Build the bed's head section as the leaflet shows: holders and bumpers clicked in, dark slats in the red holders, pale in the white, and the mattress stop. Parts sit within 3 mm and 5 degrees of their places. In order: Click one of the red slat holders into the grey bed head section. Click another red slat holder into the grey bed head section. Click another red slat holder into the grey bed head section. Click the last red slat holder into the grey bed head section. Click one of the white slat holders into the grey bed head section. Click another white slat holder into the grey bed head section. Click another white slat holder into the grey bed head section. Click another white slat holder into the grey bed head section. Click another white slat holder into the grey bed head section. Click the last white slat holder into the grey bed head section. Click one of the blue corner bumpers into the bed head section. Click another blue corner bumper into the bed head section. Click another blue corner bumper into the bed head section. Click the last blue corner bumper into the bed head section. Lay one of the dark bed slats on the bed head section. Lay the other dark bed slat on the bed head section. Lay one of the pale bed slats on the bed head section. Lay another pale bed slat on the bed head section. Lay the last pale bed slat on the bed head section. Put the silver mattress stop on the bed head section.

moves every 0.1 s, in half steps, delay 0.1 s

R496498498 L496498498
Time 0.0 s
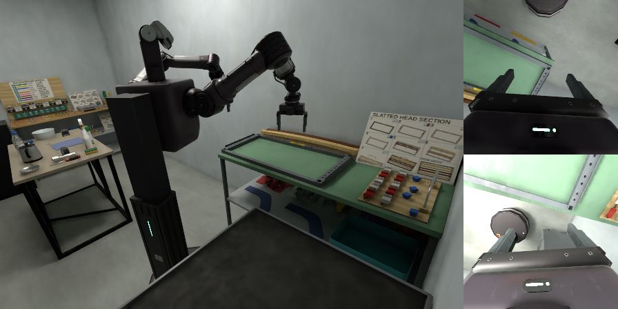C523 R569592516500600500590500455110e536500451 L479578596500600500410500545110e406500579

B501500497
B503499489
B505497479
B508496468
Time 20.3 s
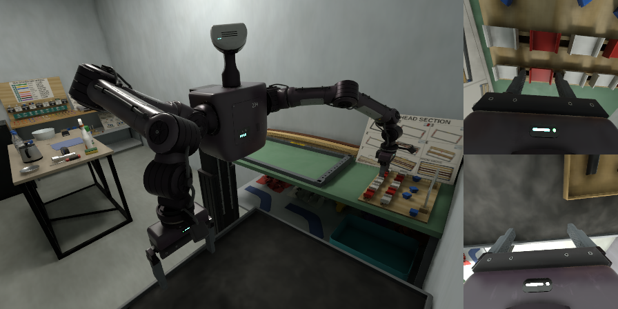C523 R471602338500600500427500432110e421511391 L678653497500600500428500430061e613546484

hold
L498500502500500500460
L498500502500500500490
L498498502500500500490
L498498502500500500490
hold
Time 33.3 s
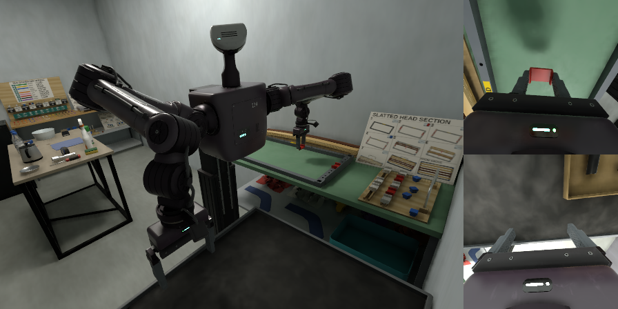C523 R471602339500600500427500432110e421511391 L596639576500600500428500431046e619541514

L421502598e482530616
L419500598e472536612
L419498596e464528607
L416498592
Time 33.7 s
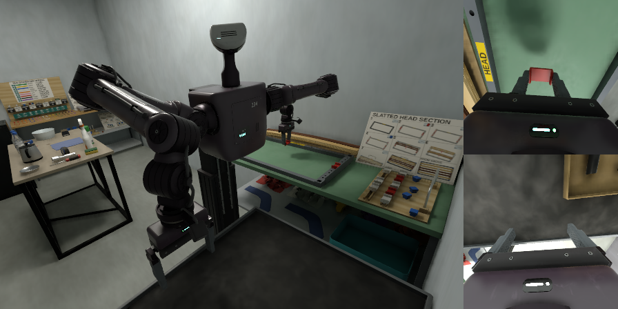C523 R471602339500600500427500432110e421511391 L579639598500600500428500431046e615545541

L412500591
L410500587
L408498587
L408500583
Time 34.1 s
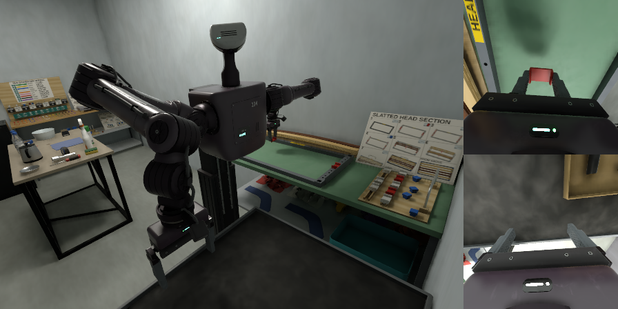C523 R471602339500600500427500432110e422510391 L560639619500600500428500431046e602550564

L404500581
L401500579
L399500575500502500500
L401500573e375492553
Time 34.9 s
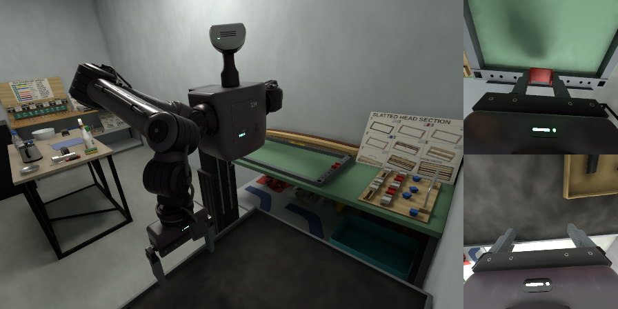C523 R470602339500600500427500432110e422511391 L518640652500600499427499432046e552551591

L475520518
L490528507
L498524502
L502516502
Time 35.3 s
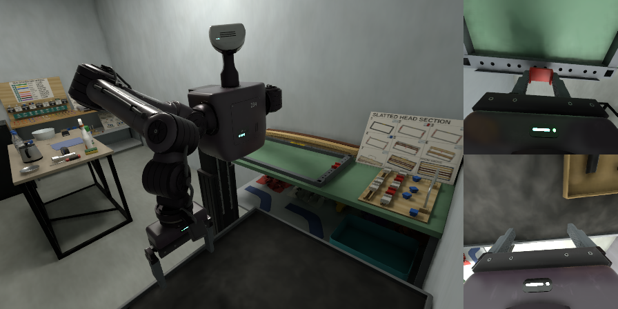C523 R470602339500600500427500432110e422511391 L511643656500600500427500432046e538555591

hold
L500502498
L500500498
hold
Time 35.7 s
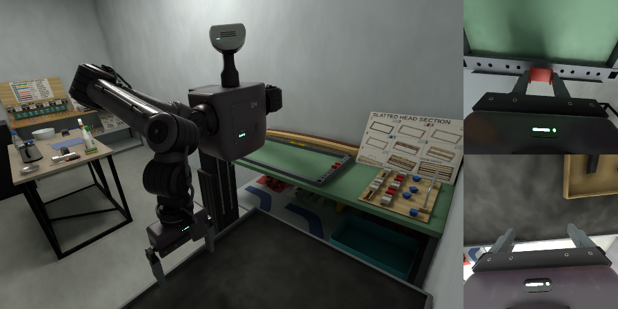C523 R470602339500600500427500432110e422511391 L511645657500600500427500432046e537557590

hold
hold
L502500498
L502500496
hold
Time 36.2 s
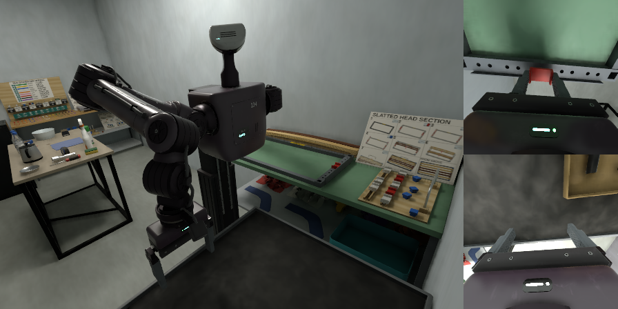C523 R470602339500600500427500432110e422511391 L511646656500600500427500432046e537556591

hold
hold
L502506502
L502512502
L502514500
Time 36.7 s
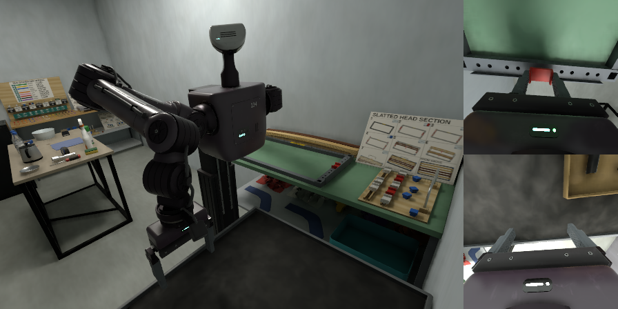C523 R470602339500600500427500432110e422511391 L512646656500600500427500432046e538557591

L500512500
L500514500
L500516500
L502522500
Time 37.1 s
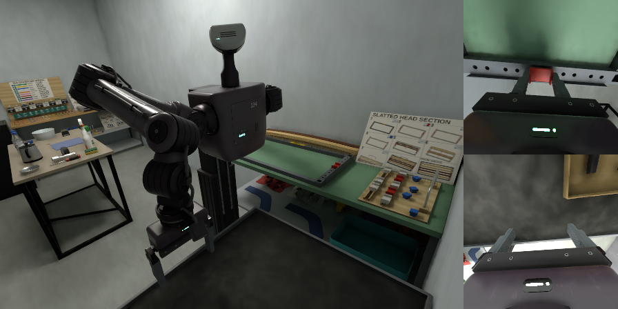C523 R470602339500600500427500432110e422511391 L512649656500600500427500432046e536559590

L502526500
L502524500
L502518500
L502506500
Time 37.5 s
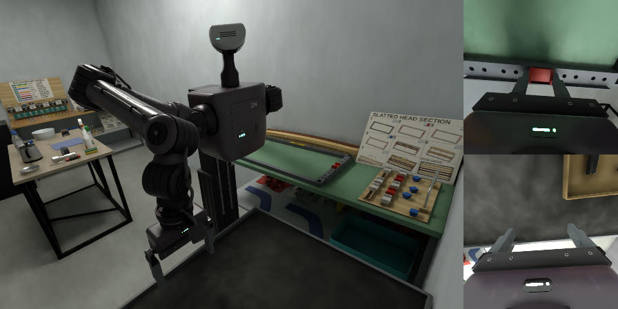C523 R470602338500600500427500432110e422511391 L512651656500600500427500432046e535560590

L502498500
L502494500
hold
hold
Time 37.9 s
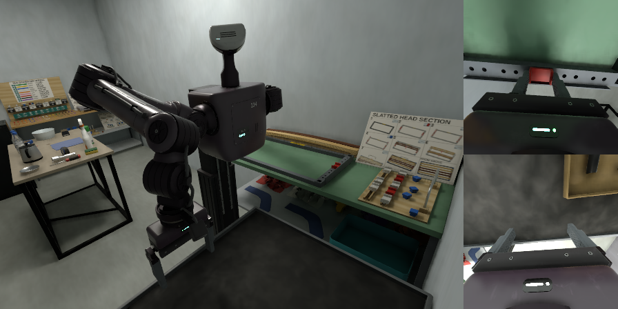C523 R470602339500600500427500432110e422511391 L512651656500600500427500432046e536560590

hold
L500498498
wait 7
L500498500500500500511
hold
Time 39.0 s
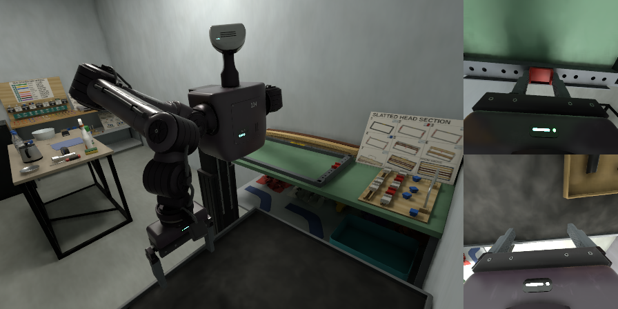C523 R470602339500600500427500432110e422511391 L512651656500600500427500432046e536560590

hold
hold
L502498498
L502488500
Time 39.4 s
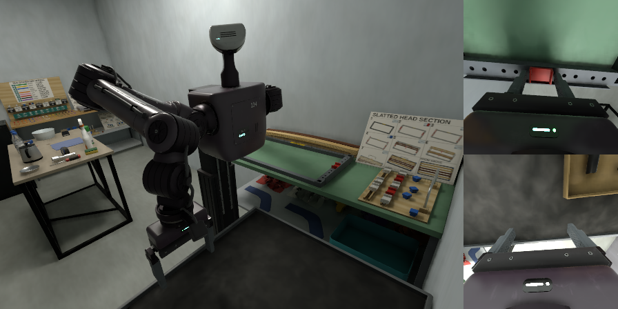C523 R470602339500600500427500432110e422511391 L512651656500600500427500432057e536560590

L502476500
L504466498
L509466491500500500503
L523480478
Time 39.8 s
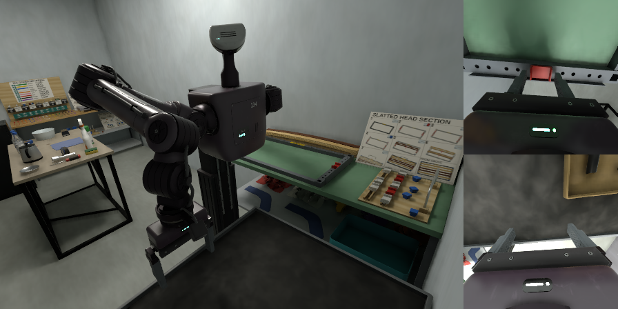C523 R470602339500600500427500432110e422511391 L512646656500600500427500432057e539557591

L538494465
L556498448
L570498435
L579498422498500500500
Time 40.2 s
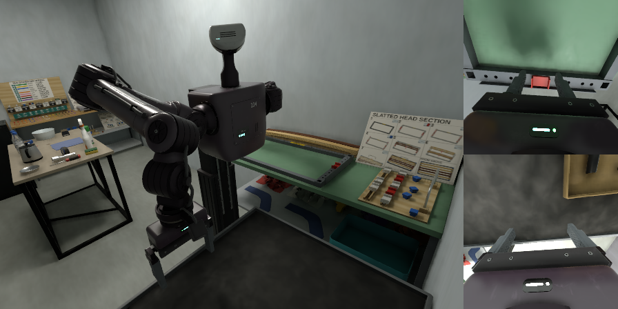C523 R470602339500600500427500432110e422511391 L522643647500600500427500432060e565553588

L586500414
L588500411498498498500
L588500413
L588500413
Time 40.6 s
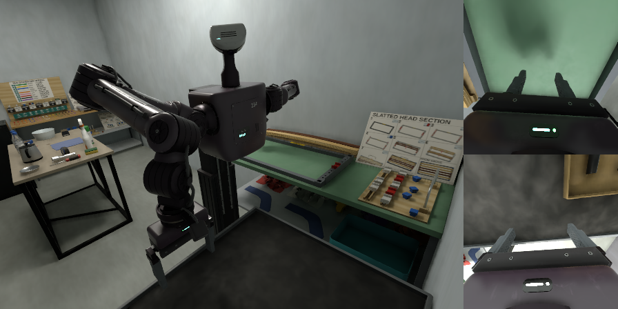C523 R471602339500600500427500432110e422511391 L541643628501600500427501431060e591552576

L588500413
L586500414
L586502414
L586502416496500498500e559482404
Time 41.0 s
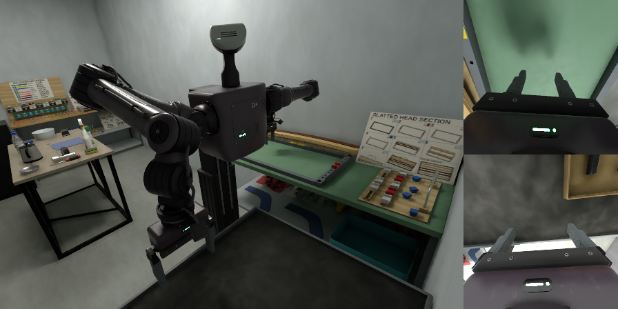C523 R471602339500600500427500432110e422511391 L559643611501600500427501431060e605552561

L586500416e545456407
L586500416e539452399
L588498415e530464392
L588498415
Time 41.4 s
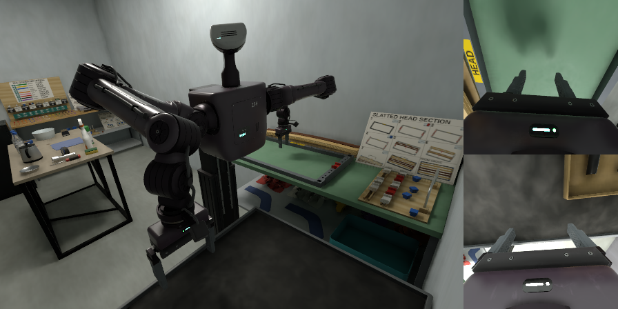C523 R471602339500600500427500432110e422511391 L579644592502600498427500431060e616545539

L588500415498500498500
L586500418
L586500416
L586500416
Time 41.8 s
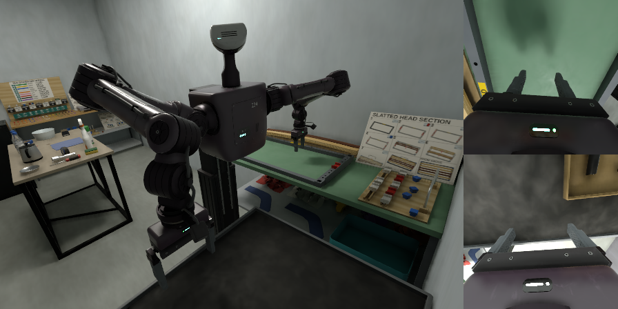C523 R471602338500600500427500432110e422511391 L599643573502600498427500431060e619539515

L586500416
L588500415498500498500
L588498415
L588498415
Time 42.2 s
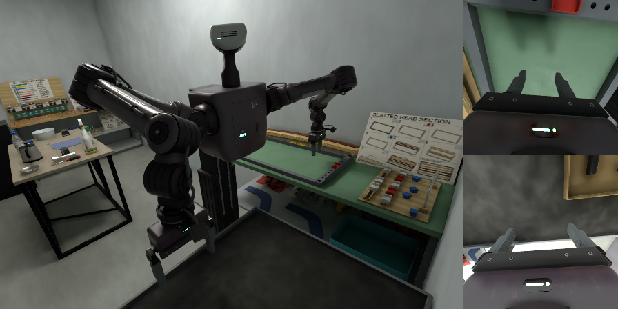C523 R471602338500600500427500432110e421511391 L618644553503600497427500431060e615533495

L588500415
L588500417
L588500415498500498500
L588500415
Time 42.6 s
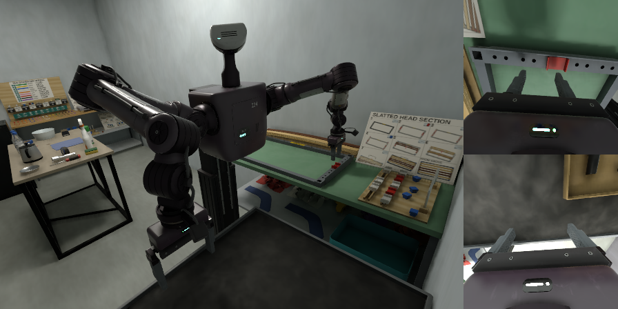C523 R471602338500600500427500432110e421511391 L638644534503600497427500431060e609530483

L588498417
L588498417500500498500
L586500416
L586500416498500498500
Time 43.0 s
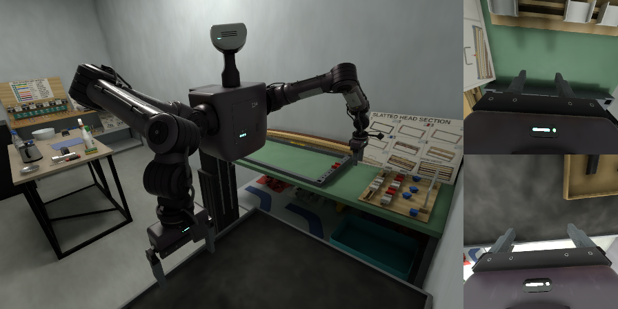C523 R471602338500600500427500432110e421511391 L658644515503600496428500431060e608530480

L586498418
L585498422
L577500428e522548524
L562500441498500496500e520556523
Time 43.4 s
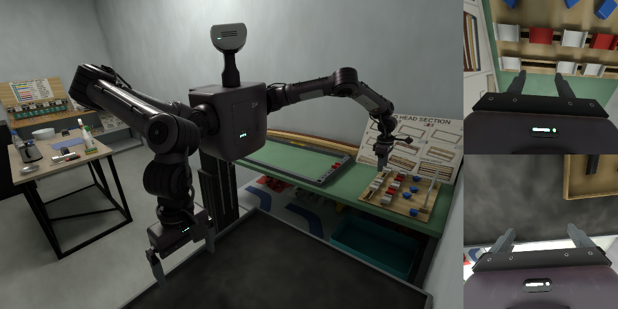C523 R471602338500600500427500432110e421511391 L678644496504600496428500431060e611536484

L545502457e516552523
L528510474e512550523
L513518487e507546518
L504518496e505534512
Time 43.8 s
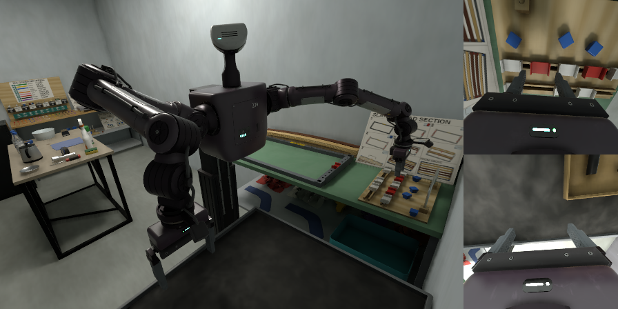C523 R471602338500600500427500432110e421511391 L689646485505600495428500431060e615549489

L500512500e503522508
hold
L498500500500500500500
L496498500
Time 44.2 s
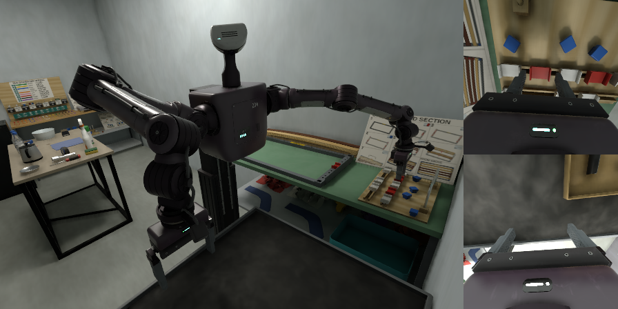C523 R471602339500600500427500432110e421511391 L690648484505600495428500431060e615551489

hold
hold
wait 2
L496496502
L494496504
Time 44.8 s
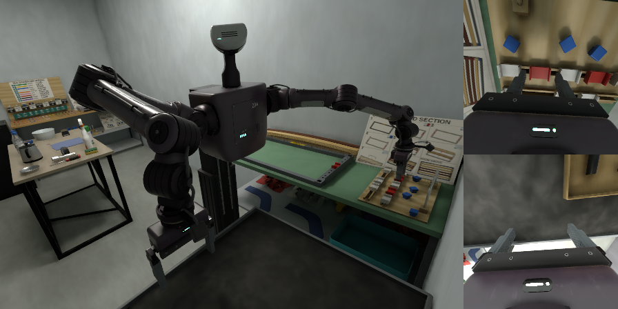C523 R471602338500600500427500432110e421511391 L689648484505600495428500431060e615551489

hold
hold
L498500500
L498508502
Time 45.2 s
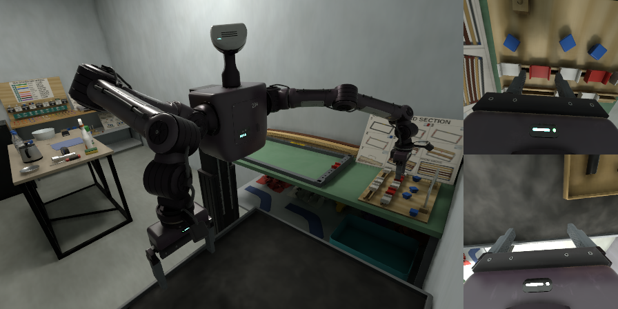C523 R471602338500600500427500432110e421511391 L689648484505600495428500431060e615551489

L498516504
L498520504
L498520504500500500460
L496512502500500500460
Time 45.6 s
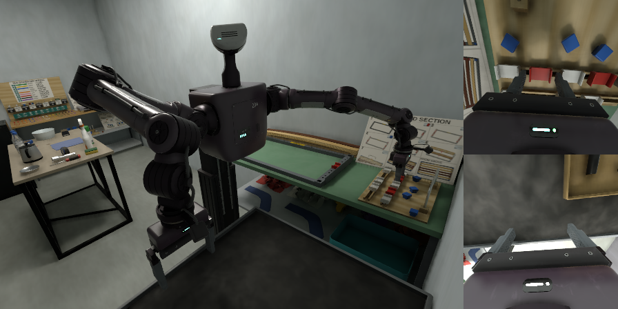C523 R471602338500600500427500432110e421511391 L689652485505600495428500431060e615553490

L496506502500500500460
hold
L496498502500500500460
L496498500500500500490
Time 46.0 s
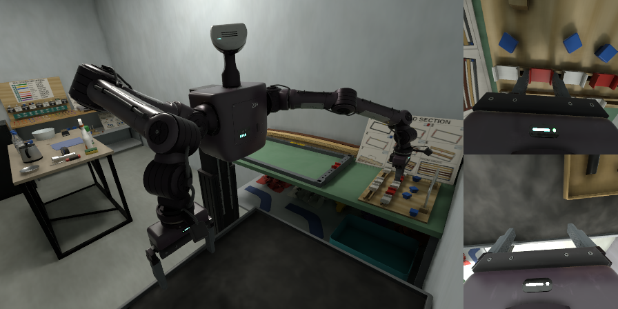C523 R471602338500600500427500432110e421511391 L689653485505600496428500431046e616555491

L498498500500500500490
L498498502500500500490
hold
hold
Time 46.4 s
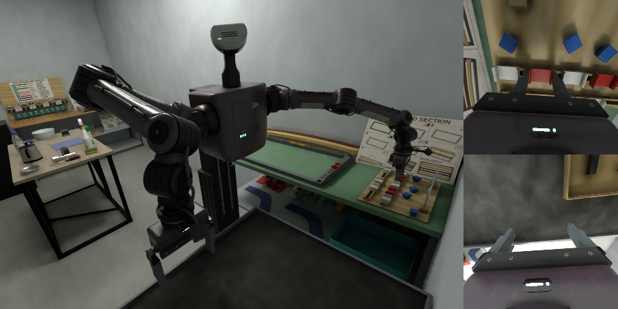C523 R471602338500600500427500432110e421511391 L689653485504600496428500431046e616555491

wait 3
L496488500
L496474500
L496454502
L492442505
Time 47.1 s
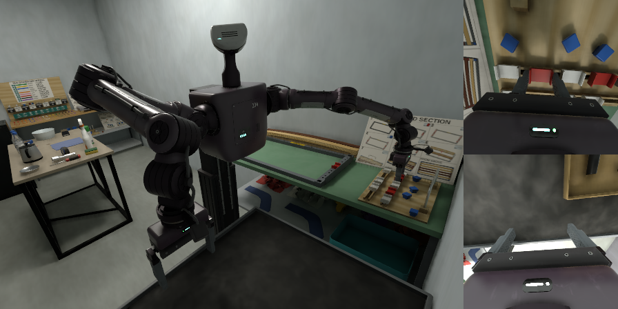C523 R471602339500600500427500432110e421511391 L689651485505600495428500431046e615553490

L476446508
L461460517
L440478526
L420492536
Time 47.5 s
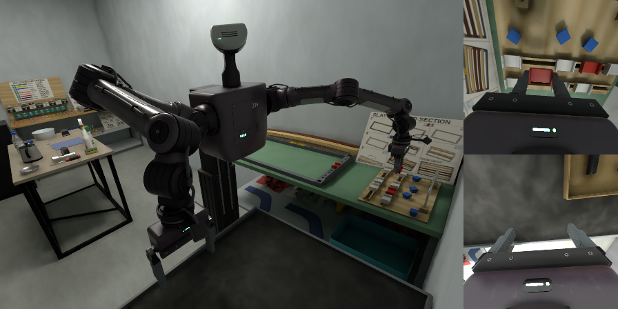C523 R471602339500600500427500432110e421511391 L685640487505600495428500431046e612543483

L403498543
L389498550
L383500552500502502500
L383500552
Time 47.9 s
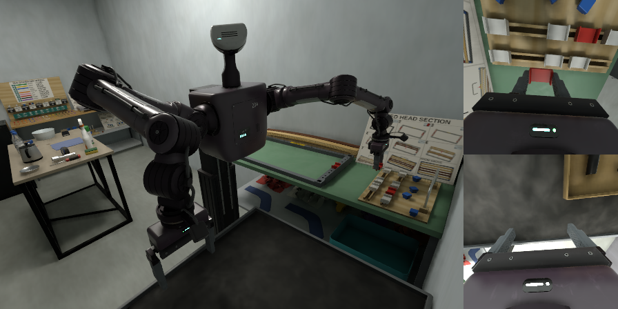C523 R471602338500600500427500432110e421511391 L664639496505600495428501431046e601538468

L384502554
L383502552
L393500550502500502500
L407500543
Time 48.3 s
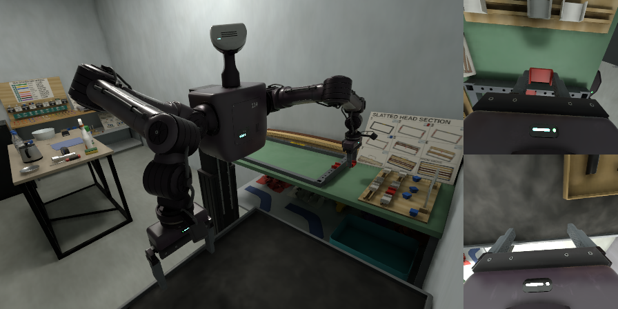C523 R471602338500600500427500432110e421511391 L639639507505600495427500432046e593538460

L426506533
L448512526
L471522516e506508504
L487528509
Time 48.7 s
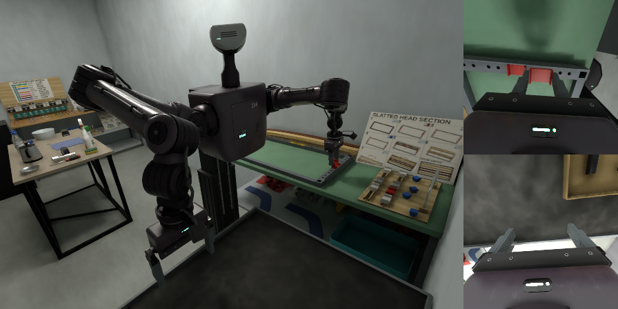C523 R470602338500600500427500432110e421511391 L622640514505600496427501432046e591540458

L496522504
L498516502
hold
hold
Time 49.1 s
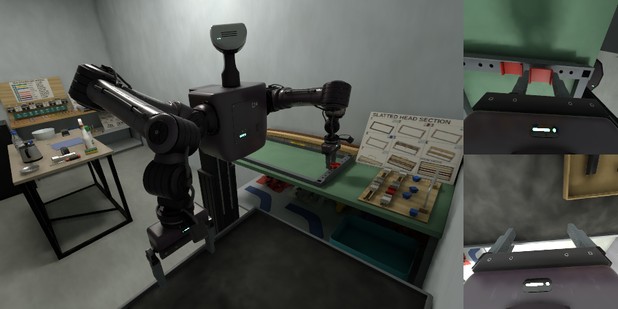C523 R471602338500600500427500432110e421511391 L620645515504600496427501432046e592542458

hold
hold
L500500504
L502500504
hold
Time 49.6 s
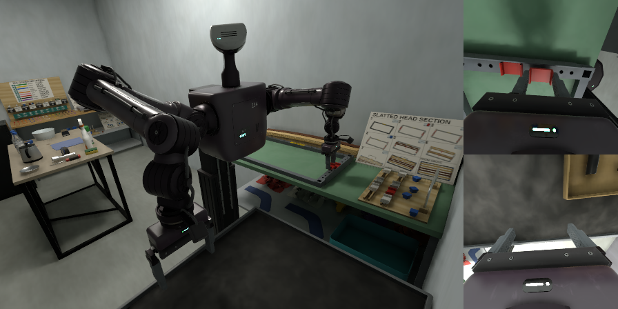C523 R471602338500600500427500432110e421511391 L620645515504600496427501432046e592542458

L502500502
hold
hold
L500510502
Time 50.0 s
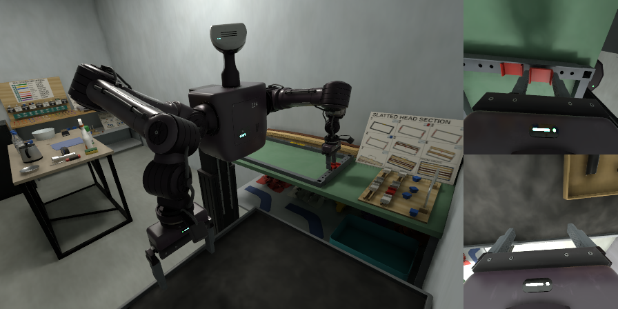C523 R471602338500600500427500432110e421511391 L621645515504600496427501432046e592542458

L498518502
L498518504
L500514504
L500514502
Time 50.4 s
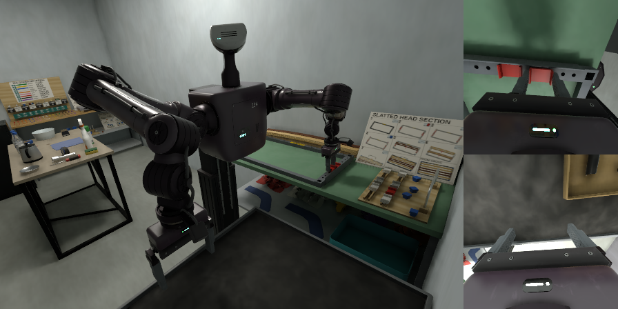C523 R471602338500600500427500432110e421511391 L621649515504600496427501432046e593545459

L500516502
L500520502
L500524502
L500524502
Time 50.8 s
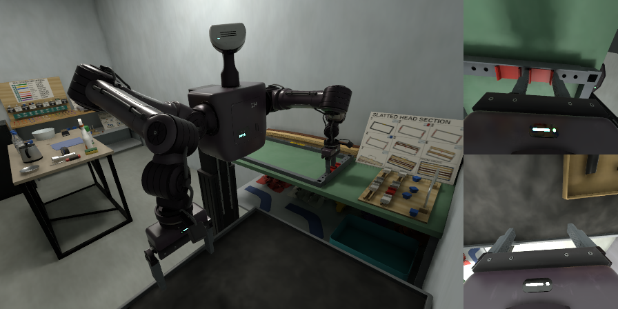C523 R470602338500600500427500432110e421511391 L621651515505600496427501432046e594546459

hold
L500508502
L500498502
L500496502
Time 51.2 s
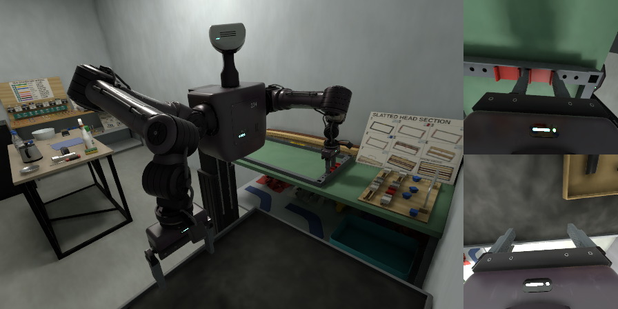C523 R471602338500600500427500432110e421511391 L621651515505600496427501432046e594547459

hold
hold
hold
L498500502500500500500
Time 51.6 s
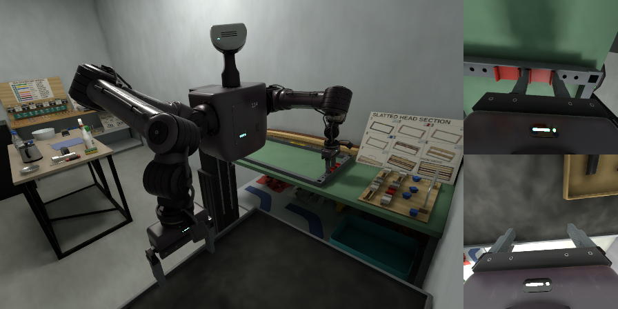C523 R471602338500600500427500432110e421511391 L621651515504600496427501432046e594546459

hold
hold
hold
L498500502500500500511
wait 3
L500498502
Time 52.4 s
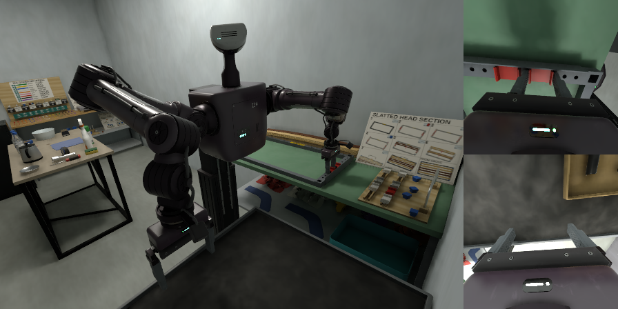C523 R471602338500600500427500432110e421511391 L621651515504600496427501432057e593546459

L502488502
L502478502
L502470500
L504464496498500500503
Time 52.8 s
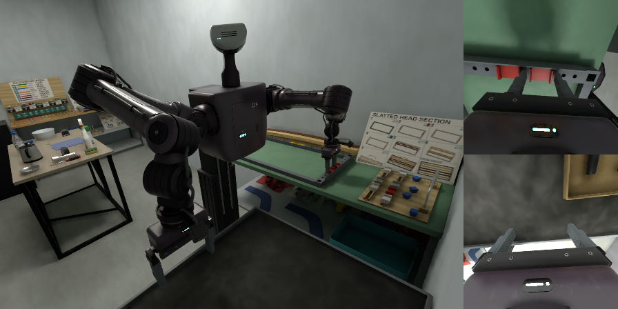C523 R471602338500600500427500432110e421511391 L621649515504600496427501432057e593545458

L517472483
L530490468500500502500
L546498447502500502500
L561500427502500502500
